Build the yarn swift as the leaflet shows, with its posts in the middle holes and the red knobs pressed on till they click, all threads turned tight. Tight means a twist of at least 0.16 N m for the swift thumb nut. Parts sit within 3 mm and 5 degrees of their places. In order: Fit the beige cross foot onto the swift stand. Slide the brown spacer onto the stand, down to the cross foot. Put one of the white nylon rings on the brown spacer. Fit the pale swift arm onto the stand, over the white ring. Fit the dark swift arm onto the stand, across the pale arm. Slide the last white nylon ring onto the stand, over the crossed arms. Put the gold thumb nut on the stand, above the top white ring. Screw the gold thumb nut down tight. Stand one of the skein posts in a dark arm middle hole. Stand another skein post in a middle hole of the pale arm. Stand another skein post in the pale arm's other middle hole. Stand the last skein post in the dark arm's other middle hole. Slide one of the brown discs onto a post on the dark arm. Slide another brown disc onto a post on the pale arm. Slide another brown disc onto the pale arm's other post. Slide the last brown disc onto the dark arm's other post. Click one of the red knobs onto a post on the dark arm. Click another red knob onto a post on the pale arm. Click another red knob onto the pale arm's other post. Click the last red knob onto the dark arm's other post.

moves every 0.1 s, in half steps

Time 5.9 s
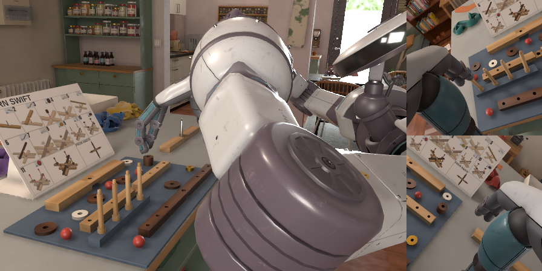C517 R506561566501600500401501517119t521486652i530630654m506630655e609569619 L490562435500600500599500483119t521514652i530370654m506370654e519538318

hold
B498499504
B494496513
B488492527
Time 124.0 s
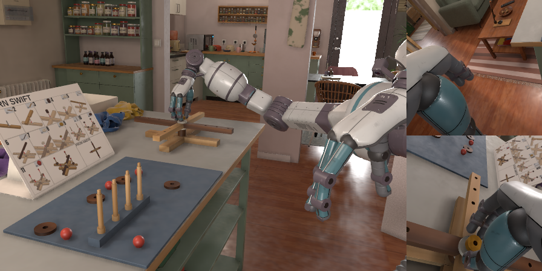C517 R480593634499600500453500412030t521533653i534583655m509583655e581583619 L560562379500600500590501545119t521514652i530370654m506370654e653538302

R500496500500440500500t500505500i500494500m500494499
R500496500500492500500t500501500i500499500m500498500
R500500500498548499500t501513497i499494499m499494498e538548509
R500502500498590499500t502524492i499490496m499489495
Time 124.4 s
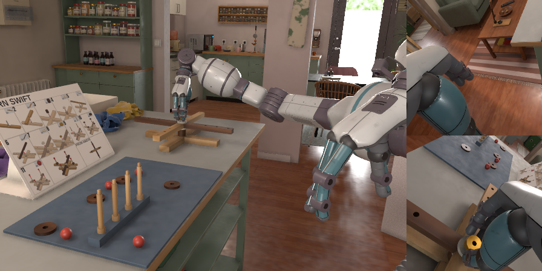C517 R480593633499600500465500406023t521535654i533579655m509578655e579579619 L560562379500600500590500545119t521514652i530370654m506370654e653538302

R503502499500610500500t502522493i499491497m499491496
R501500498499616502500t503520494i499491498m500490497
R502498496498614504500i498491498
R502498496500612504500t503518495i498492498m500491497
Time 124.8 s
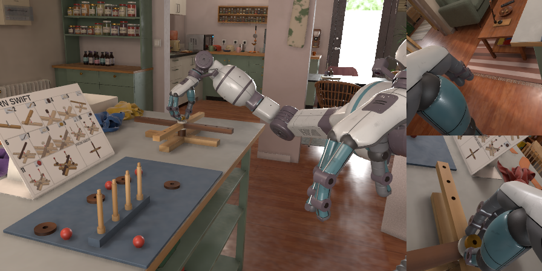C517 R480593634500600499409500459018t521538653i534577654m509577654e592598620 L560562379500600500590500545119t521514652i530370654m506370654e653538302

R501500498501610503500t502516496i499493498m500492497
R499498497501610503500t502513496i499495498m500493497
R499498497499608502500t502510498i499496499m500494498e518502505
R500498496500608500500t502509498m500495498
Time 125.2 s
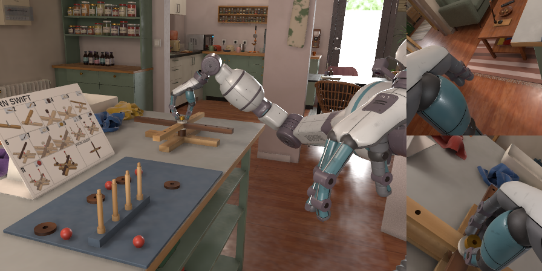C517 R480593633499600499406499534019t521538653i534578654m509578654e599604620 L560562379500600500590500545119t521514652i530370654m506370654e653538302

R499498497502610501500t502508498i499496499m500496498
R499498497502616501500t501507498
R499496497503600499500t500504499i500498499m500497499
R499496497503556499500t500501500i500499500m500499500
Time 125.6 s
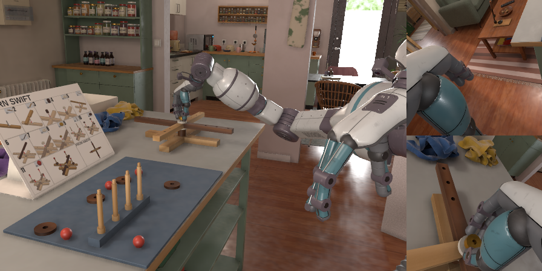C517 R480593633497600499455499589020t522537653i534578655m509578654e593597621 L560562379500600500590500545119t521514652i530370654m506370654e653538302

R499496497501498498500t500499500i500501500m500500501
R501498498501438498500m500501500e530524503
R502500501501400498500t500499500i500501500
R502502501500388500500t500499500i500501500m500501499
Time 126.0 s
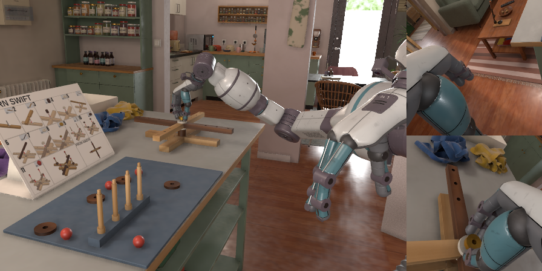C517 R480593633499600500431499572023t522536653i534580655m509580655e597600621 L560562379500600500590500545119t521514652i530370654m506370654e653538302

R500500500500388500500t500496500i500504500m500504500
R500502500499390502500t500495500i499506500m500506500
R499502502499390502500i500504500m500505500
R501500503497390501500m500502500
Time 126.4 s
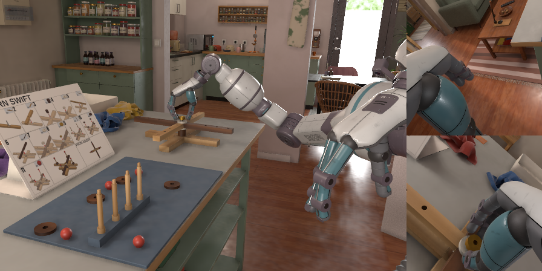C517 R480593633499600501400499504033t521531653i533585655m509586655e598603620 L560562379500600500590500545119t521514652i530370654m506370654e653538302

R499500502498390499500
R499500502498388499500
R497500501498386499500t500501500i500498500m500499500
R499498502498386499500t500504500i500495500m500495500
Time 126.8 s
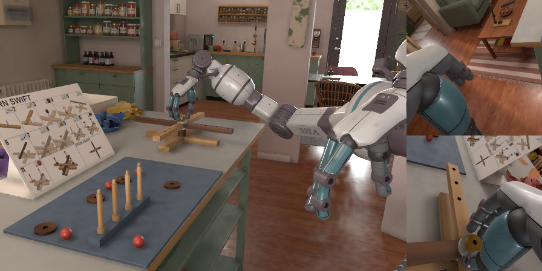C517 R480593634499600501427500432034t521531653i534585655m509586655e588592620 L560562379499600500590501545119t521514652i530370654m506370654e653538302

R500498500498388499500t500505500i500494500m500494500
R500496500498410499500t500505500i500494500m500494500
R500496500499450497500t500499500i500499500m500499500
Rt500506499i499497499m500498499
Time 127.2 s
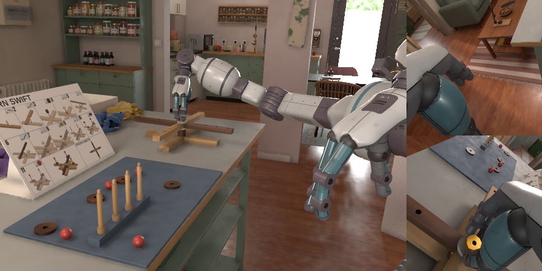C517 R480593633498600499479499402024t522535653i534579655m509579655e576574618 L560562379500600500590500545119t521514652i530370654m506370654e653538302

R502498501501498498500t501514496i499494498m500494497
Rt502518495i499492497m499492496
R500500500500520500500
R499500497502560501500t502517495i499491497m499490496e544564515
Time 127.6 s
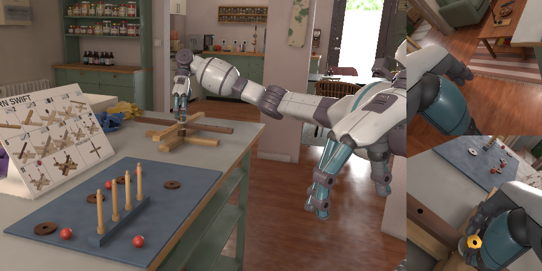C517 R480593634499600500475500403019t522538653i534577654m509578653e577575618 L560562379500600500590500545119t521514652i530370654m506370654e653538302

R501500498502594501500m500491497
R503500499500612500500t501518495m500492498
R500500500499616502500t501520494i498490497m500491497
R501500498498614504500t502520494
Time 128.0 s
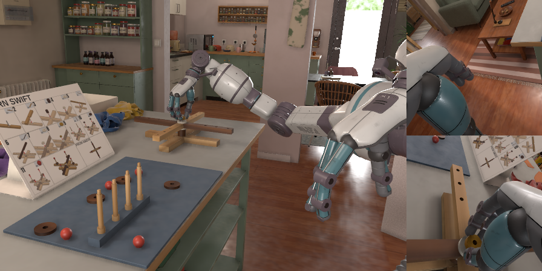C517 R480593634501600501417501444018t522538653i534576654m509578654e590594620 L560562379500600500590500545119t521514652i530370654m506370654e653538302

R501500498500612504500t502518495i498491498e558558502
R500500500501610503500t501517495i498492498m500492497
R500500500502610501500t501514496i498492498m500493498
R501500498499610502500t501513497i498493498
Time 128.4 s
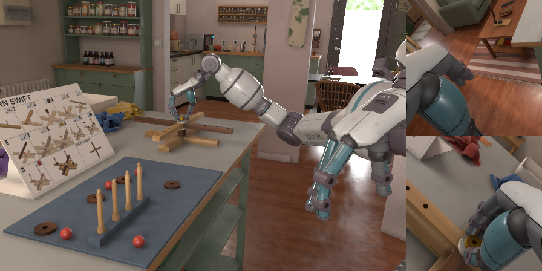C517 R480593633500600500402500518019t522538653i534577654m509578654e599603620 L560562379500600500589500545119t521514652i530370654m506370654e653538302

R501500498499610502500t500511497m500494498
R500500500500612500500t500510497i499494498
R500500500501614498500t500509497i499495498m500495498e459446505
R501498498501592498500t500505499i499497499m500497499
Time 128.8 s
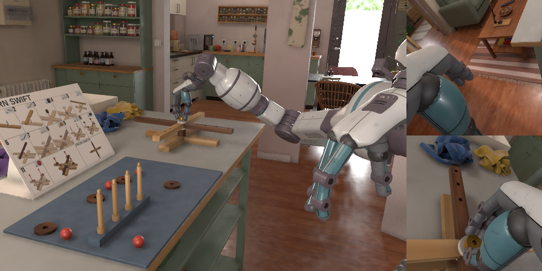C517 R480593633498600499444500583019t522537653i534577654m509578654e595598621 L560562379500600500590500545119t521514652i530370654m506370654e653538302

R501498498504548497500t500501500i499500500m500499500
R500498500502490496500t501500500i500501500m500501500
R502500501502434496500t501500500
R502500501501398498500t500499500i500501500m500501500
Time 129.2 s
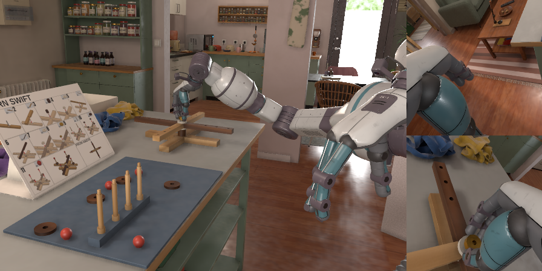C517 R480593633499600500445499584022t523536653i534579654m509579654e594597621 L560562379500600500590500545119t521514652i530370654m506370654e652538302

R502500501500386500500i500501500m500501500e539542499
R500502500497386501500t499495500i500504500m500505500
R500502500497388501500t499494500i500507500m500507500
R500502500499390502500m500505500
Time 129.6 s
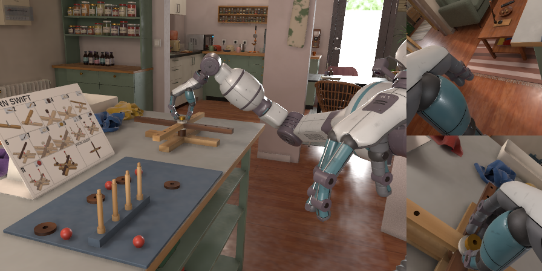C517 R480593633500600501402500520031t522532653i534583655m509584655e599603621 L560562379500600500590500545119t521514652i530370654m506370654e653538302

R501500503499390502500t500499500i500502500m500501500
R501500503497390501500
R499498502498388499500t500501500
R497498501498386499500t500501500m500499500
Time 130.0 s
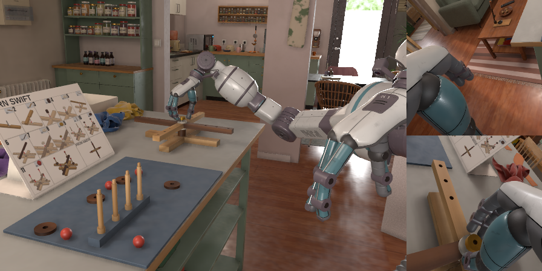C517 R480594634499600501415500447034t522531653i534585655m509585654e592596621 L560562379499600500590501545119t521514652i530370654m506370654e653538302

R497498501498384499500t500504500i500496500m500496500
R500498500499384497500t500505500i500495500m500495500
R500496500501414498500i500495500m500495500
R500494500498462499500t500504500i500495500m500495500
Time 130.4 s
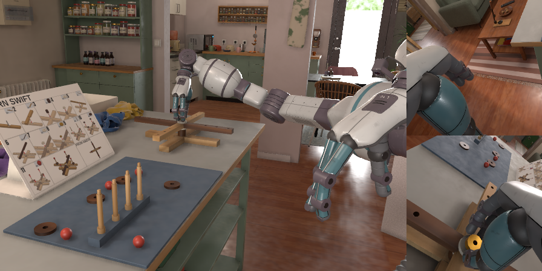C517 R480593634498600501474500403025t522535653i534581655m509580655e578576619 L560562379500600500590500545119t521514652i530370654m506370654e653538302

R500498500498522499500t499500500i499500500m500499500e517512507
R500500500500572500500t500509498i499497499m500497498
R502502501500604500500t502518495i499493498m499493497
R503500499499614502500t503524492i499489496m499490495
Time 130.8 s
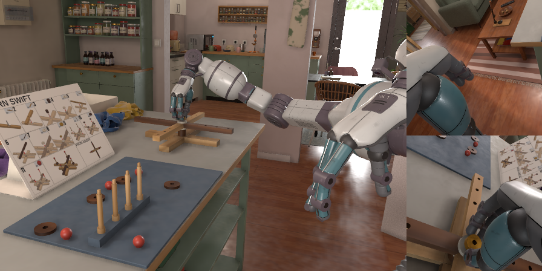C517 R480593634500600501440501420021t520537653i533579654m509578654e585586620 L560562379500600500590500545119t521514652i530370654m506370654e653538302

R501500498499616502500t504521493m499491496
R499498497499612502500t503521493i498488496m500490496
R499498497500610504500t503522493i498488497m500490497
R499498497501610503500
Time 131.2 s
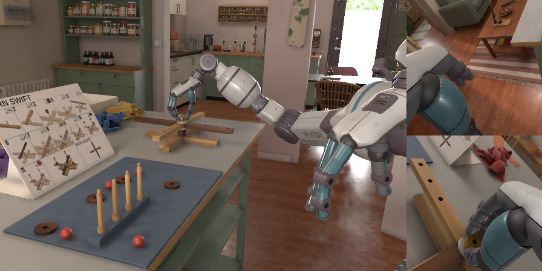C517 R480594634500600500401500486019t521538652i534578654m509577653e597601621 L560562379500600500590500545119t521514652i530370654m506370654e653538302

R501498498501610503500
R499498497501610503500t503520494
R499498497502610501500t503517495i498490497m500492497e490476506
R499498497500614500500t503515495i498491497m500493497
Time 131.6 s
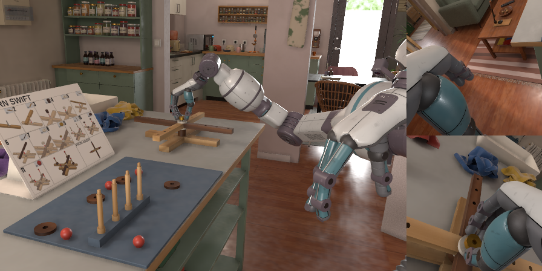C517 R480594633499600499419500559019t521538653i534578654m509577654e599601621 L560562379500600500590500545119t521514652i530370654m506370654e653538302

R499496497500614500500t502513497i499493498m500494498
R499496497503580499500t500505499i500497499m500498499
R499496497503530499500t499500500i500499500m499500500
R500496500503466499500i500501500e517510502
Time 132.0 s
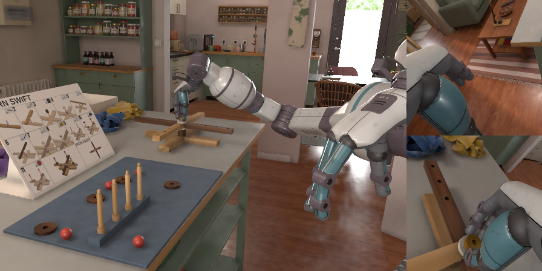C517 R480594633498600500462500592021t520537653i534579655m509578654e592594621 L560562379500600500590500545119t521514652i530370654m506370654e652538302

R502498501501416498500t500500499m500501500
R502500501501392498500t500499500i500501500
R502502501500388500500t500498500i500502500m501502500
R500502500499388502500t500495501i500505500m500506500e519522499
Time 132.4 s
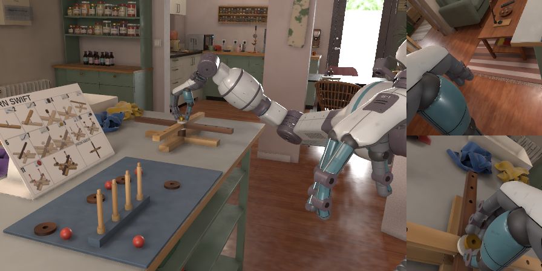C517 R480593633500600501413500550024t520536653i534581655m509580654e599602621 L560562379499600500590501545119t521514652i530370654m506370654e653538302

R500500500499388502500i499505500m500507500
R499500502497390501500t501497500m500505500
R499500502497390501500t501498500i500501500m500501500
R499500502497390501500
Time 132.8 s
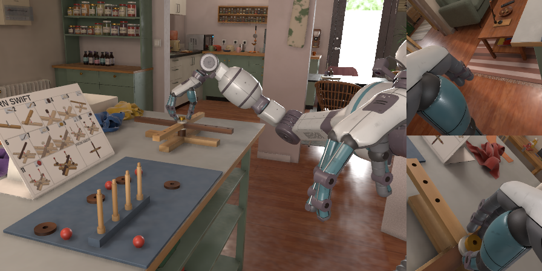C517 R480593633500600501403500475034t521531653i533586655m509586654e596600621 L560562379499600500590501545119t521514652i530370654m506370654e653538302

R499500502498388499500
R499498502498386499500t500503500i500498500m500499500
R499496502498384499500t500505500i500495500m500496500
R500496500500392500500t500505500i500495500m500496500
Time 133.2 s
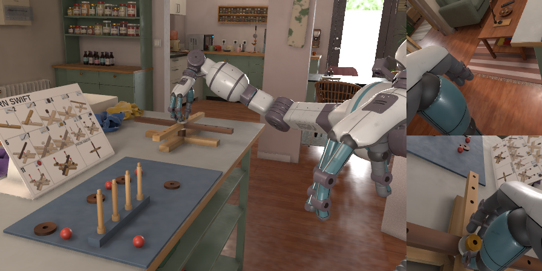C517 R480594634498600501450500413030t521533653i534583655m509584654e583584620 L560562379500600500590501545119t521514652i530370654m506370654e653538302

R500494500501430498500t500504500i500495500m500495500
Rt500499500i500496500m500495500
R502498501499494497500t500503499i500498500m500499500
Rt501512497i499495498m500497498
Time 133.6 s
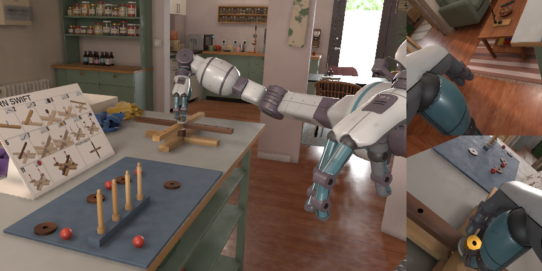C517 R480593634498600500479500402024t521535653i534579655m509579655e576574618 L560562379500600500590500545119t521514652i530370654m506370654e652538302

Rt502521494i498492497m500493497
R498500499500508500500t502523493i498490497m500491496
R499502497500544500500t502524493i498488497m499489496e532544513
R497504496501584498500t502523493
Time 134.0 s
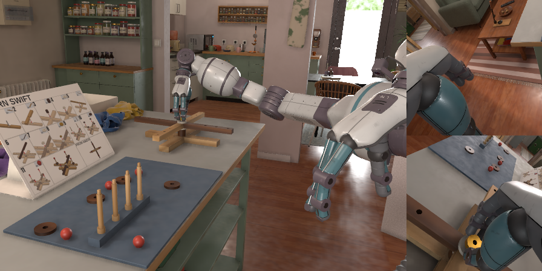C517 R480593634499600500469500405020t522538653i533577654m509579654e579577619 L560562379500600500590500545119t521514652i530370654m506370654e653538302

R499504497500608500500t502522493i499489497
R500504500499614502500t502520494i499491497m500492497
R500504500498616504500t502518495i499492498m500493498
R498504499501614503500t501516496i498493498m500494498e566564504
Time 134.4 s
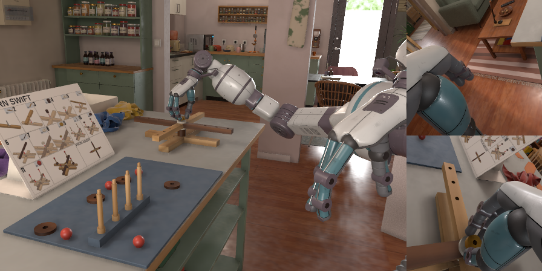C517 R480593633500600500411500454020t522538653i534577654m508579654e592596621 L560562379500600500590500545119t521514652i530370654m506370654e653538302

R500504500501612503500t501515496
R500504500501608503500t501514496i499494498m500494498
R499504502501608503500t501512497m500495498
R499504502500608500500
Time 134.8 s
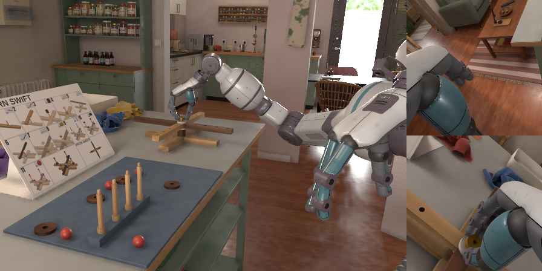C517 R480593633499600500404500528020t522538653i534578655m509579654e600602621 L560562379500600500589500545119t521514652i530370654m506370654e653538302

R500502500500610500500
R500502500502612501500
R500502500502608501500t500509497i499495498m500495498e456448501
R502500501503572499500t500503499i499498499m500498499
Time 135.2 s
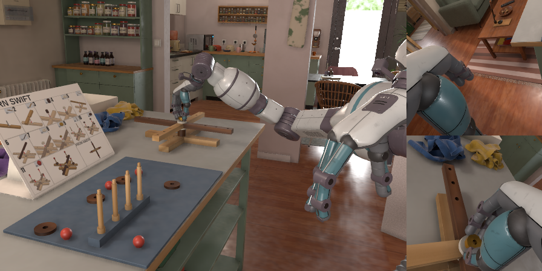C517 R480594633498600499451500587020t522538653i534578654m509579654e594596621 L560562379500600500590500545119t521514652i530370654m506370654e653538302

R502500501501524498500t500499500i500500501m499500500
R502500501501462498500i500501500m500501500
R501502503501414498500t500499500
R503502504501390498500i500501499m500501500e547546501
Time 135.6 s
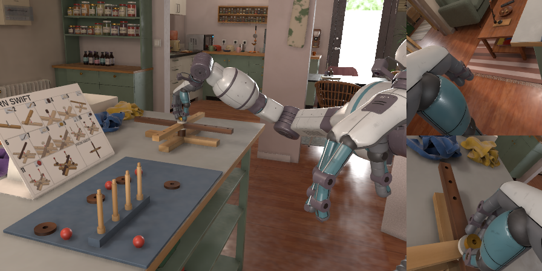C517 R480594633499600500439500579023t522536653i534580655m509580654e596597621 L560562379500600500590500544119t521514652i530370654m506370654e653538302

R502500501500386500500t500497500i500502500m500503500
R500500500499388502500t500495500i500506500m500505500
R498500499499388502500
R499498502498388504500i499503500
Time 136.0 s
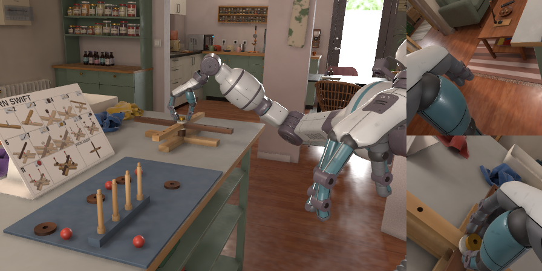C517 R480594633501600501401501514033t522532653i534585654m509585654e600602621 L560562379500600500590500545119t521514652i530370654m506370654e653538302

R499498502496388503500t500499500
R499498502497388501500
R497496501499386502500i500499500
R497496501499386502500t500502500i500498500m500499500
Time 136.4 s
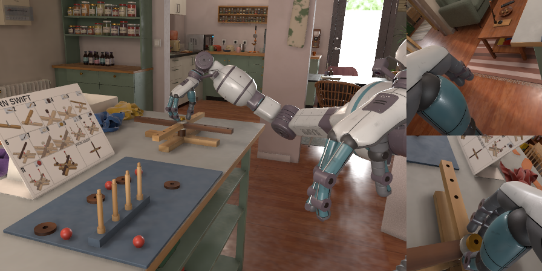C517 R480594633500600501420501440034t522531653i533586655m509586654e591594621 L560562379499600500590501545119t521514652i530370654m506370654e653538302

R497496501498384499500t500504500i500495500m500496500
R497494501498392499500
R497492501497432501500t500504500i500495500m500496500
R498494499499484502500i500496500m500496500
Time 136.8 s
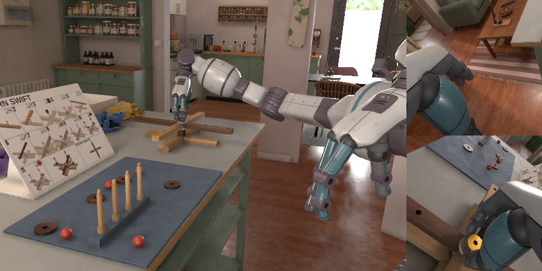C517 R480594633499600500476500403026t522534653i533580655m509582654e577575618 L560562379500600500590500545119t521514652i530370654m506370654e653538302

R500500500500544500500t499498500m500496500e533542511
R500500500500586500500t500504499m500499500
R502502501500610500500t501516496i499494498m500496498
R500500500499614502500t503526492i498489496m500491496
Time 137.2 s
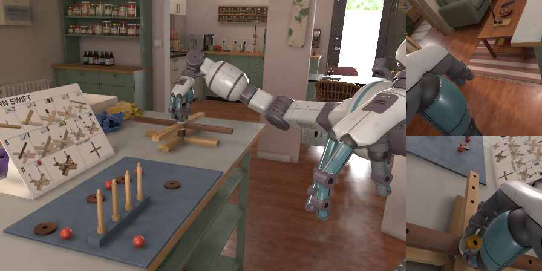C517 R480594633501600501433501425021t521537653i533577654m509580654e587588621 L560562379500600500590500545119t521514652i530370654m506370654e653538302

R498498499500614504500t503525492i498488496m500488495e572580505
R499498497500612504500i498488496m499487495
R501498498500610504500
R500498500501608503500t502522493
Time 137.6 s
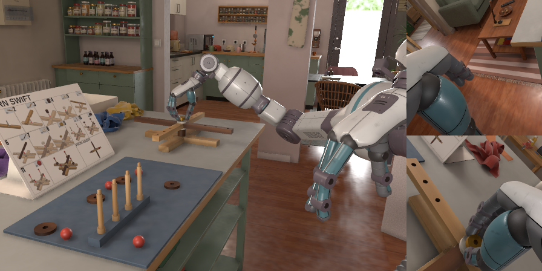C517 R480594633500600500400500495018t522539652i533576654m508580654e599601621 L560562379500600500590500545119t521514652i530370654m506370654e653538302

R500498500501608503500t502520494i499490497m500488496
R499496497501608503500t502519494m500489496
R499496497499610502500t501517495i499491497m500490496e479468505
R499496497500614500500t501516495i498492497
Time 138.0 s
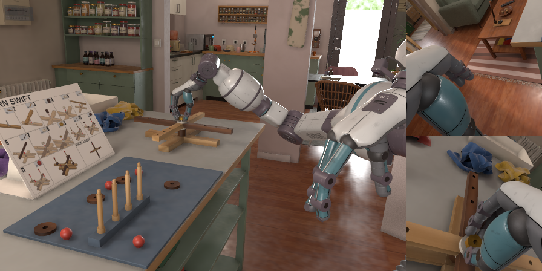C517 R480594633499600499425500566019t522539652i534576654m509580654e599600622 L560562379500600500590500545119t521514652i530370654m506370654e653538302

R501496498501604498500t501510497i499495498m500493497
R501496498503562499500t500503500i500499500m500498500
R500496500503506499500t500499500i501500500m500501500
R502498501501446498500i500501500e528520504
